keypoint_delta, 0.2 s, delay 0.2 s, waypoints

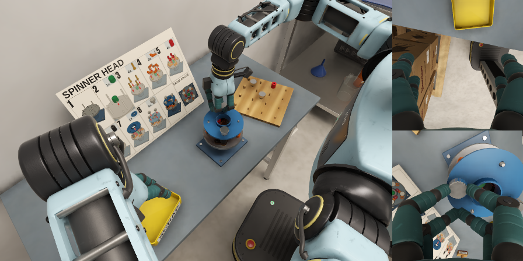R 38 579 485, -7 100 -3, 34 0 -94, 17, tips 19 -16 130, 19 17 131, -19 5 126, -19 -4 126. L -128 423 110, 0 100 0, 57 0 82, 112, tips 19 66 131, 19 -66 131, -19 -66 131, -19 66 131. Base. Camera 739, -4 82 56, 100 5 0

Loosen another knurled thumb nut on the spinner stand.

R507499494509500454528500521t500538472i500448448m500461460r500538459 L501500500500500500500499500 B500500500
